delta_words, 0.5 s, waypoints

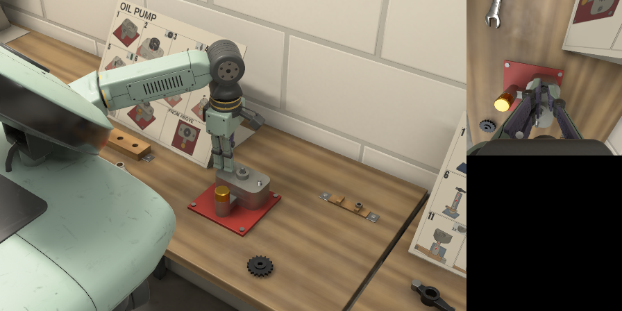R -15 832 1045, 0 100 0, 44 0 90, 11. Base. Camera 914, 0 62 79, 100 0 0

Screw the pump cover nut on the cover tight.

R right 0 cw 69 close 11 B500500500
